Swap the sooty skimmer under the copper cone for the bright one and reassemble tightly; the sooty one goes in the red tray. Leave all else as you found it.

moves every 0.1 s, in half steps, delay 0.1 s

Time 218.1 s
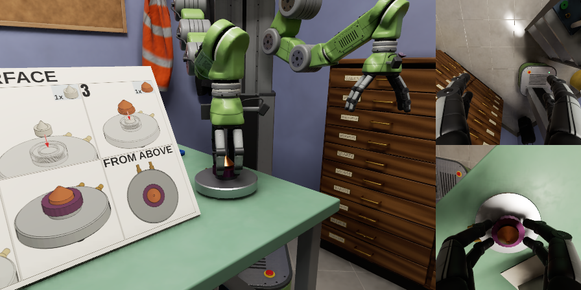C515 R504552408500600500510500401055t519464646i518535646m482536646r482463646e488495484 L613529467500600499400500510126t518574647i518426647m482426647r482574647e578495530

R503432505
R517422518i500503500
R534424534
R550438548
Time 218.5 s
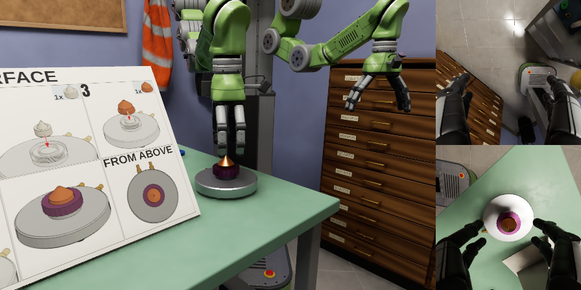C515 R505538409500600499510499401085t519450647i518550647m482550647r482450647e489493484 L613529467500600500400500510126t518574647i518426647m482426647r482574647e578495530

R558454553
R553466549
R541474539
R528482528
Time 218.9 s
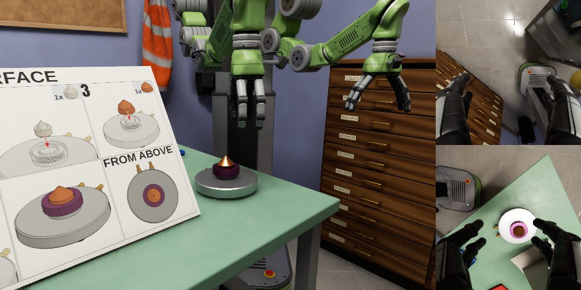C515 R516528419500600499510499401085t519450647i518550647m482550647r482450647e494492488 L613529467500600499400500510126t518574647i518426647m482426647r482574647e578495530

R517488518
R508492511
hold
hold
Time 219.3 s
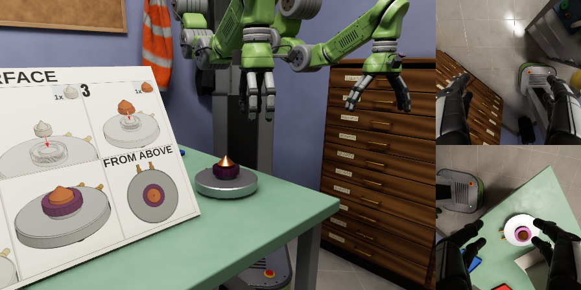C515 R521525423500600500510500401085t519450647i518550647m482550647r482450647e496491491 L613529467500600500400500510126t518574647i518426647m482426647r482574647e578495530

hold
hold
hold
R496500502
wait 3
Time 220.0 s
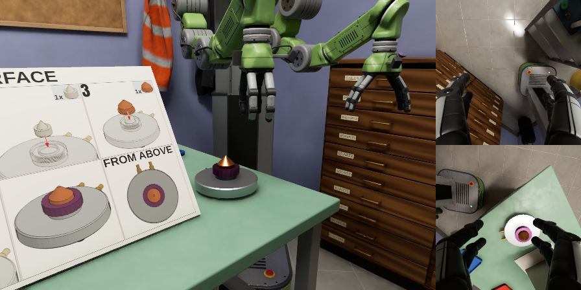C515 R520525423500600500510500401085t519450647i518550647m482550647r482450647e496491491 L613529467500600499400500510126t518574647i518426647m482426647r482574647e578495530

Re498492501
hold
R497498504
hold
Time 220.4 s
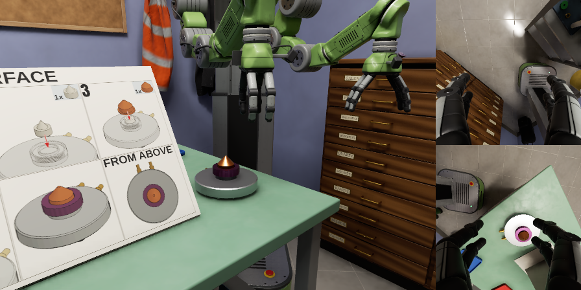C515 R520525423500600500510500401085t519450647i518550647m482550647r482450647e496490491 L613529467500600500401500510126t518574647i518426647m482426647r482574647e578495530

hold
hold
hold
hold
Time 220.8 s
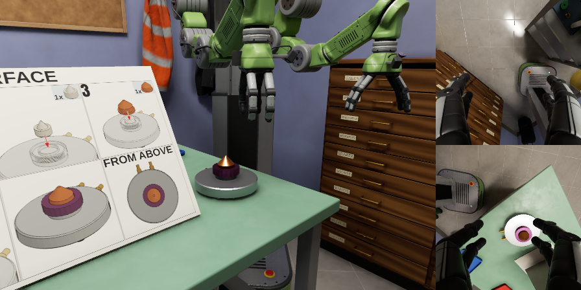C515 R520525423500600500510500401085t519450647i518550647m482550647r482450647e496490491 L613529467500600499400500510126t518574647i518426647m482426647r482574647e578495530

hold
hold
hold
hold
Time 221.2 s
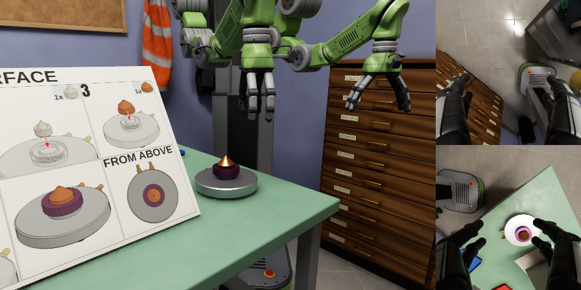C515 R520525423500600500510500401085t519450647i518550647m482550647r482450647e496490491 L613529467500600499400500510126t518574647i518426647m482426647r482574647e578495530

done
